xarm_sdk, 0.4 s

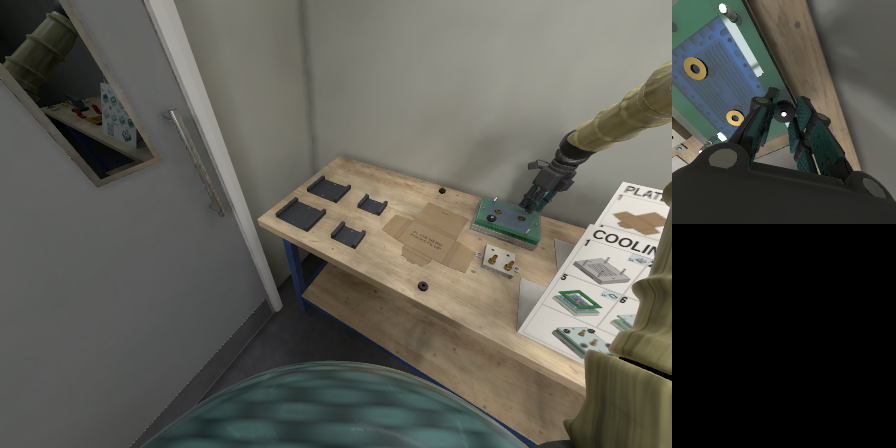R 788 -684 81, 1 0 -100, 27 -96 0, 24. Base. Camera 132 2 597, 72 3 -70, 4 -100 0
arm.set_servo_cartesian([787.8, -683.6, 81.3, 179.9, -0.4, 15.4])
arm.set_gripper_position(186)
base.move(0.0, 0.0, 0.0)

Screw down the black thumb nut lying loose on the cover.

arm.set_servo_cartesian([787.9, -683.8, 83.3, 179.9, -0.3, 37.7])
arm.set_gripper_position(303)
